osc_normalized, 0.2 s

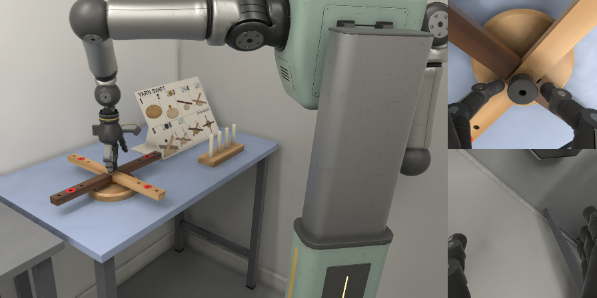R 366 -237 905, 1 0 -100, 0 100 0, 126, tips 0 -75 145, 23 74 147, 0 74 147, -23 74 147. L 326 591 922, 0 0 -100, -99 15 0, 40, tips 0 30 144, 23 -99 132, 0 -28 147, -23 -102 129. Base. Camera -853 467 1477, 90 -19 -39, -18 -98 5

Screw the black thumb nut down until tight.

[0.000, 0.000, 0.000, 0.000, 0.000, 0.000, -1.00, 0.000, 0.000, 0.000, 0.000, 0.000, 0.000, 0.000, 0.000, 0.000, 0.000, 0.000, 0.000, 0.002, -0.001, -0.002, -0.001, 0.003, 0.662, 0.36, 0.000, 0.000, 0.000, 0.000, 0.000, 0.000, 0.000, 0.000, 0.000, 0.000, 0.000, 0.000, 0.000, 0.000, 0.000]
